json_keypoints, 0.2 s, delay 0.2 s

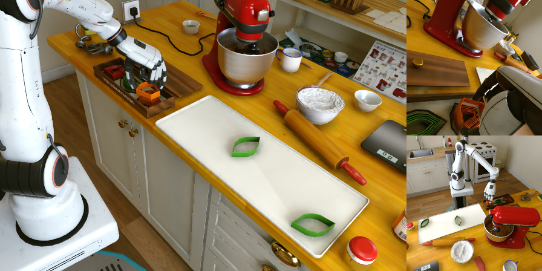R 494 298 980, -1 -1 -100, 86 -51 0, 42, tips 22 23 176, 22 109 178, 9 63 91, -14 60 81, -31 59 74. Base. Camera 39 -600 1649, 47 58 -67, 81 -58 6
{"arm": {"points": [494.4, 299.3, 1100.5, 467.0, 313.9, 980.5, 520.3, 282.1, 980.5], "thumb": [21.6, 22.9, 176.5], "index": [21.6, 109.2, 177.8], "middle": [9.3, 63.4, 91.3], "ring": [-14.1, 60.1, 81.3], "little": [-30.7, 58.7, 73.8]}, "base": [0.0, 0.0, 0.000]}

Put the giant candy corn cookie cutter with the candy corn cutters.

{"arm": {"points": [496.7, 299.7, 1097.9, 474.2, 308.3, 978.0, 514.6, 284.7, 977.9], "thumb": [22.2, 29.0, 175.5], "index": [22.2, 102.7, 177.1], "middle": [9.3, 63.4, 91.2], "ring": [-14.2, 60.4, 81.1], "little": [-30.2, 58.6, 73.7]}, "base": [-0.1, -0.1, 0.000]}
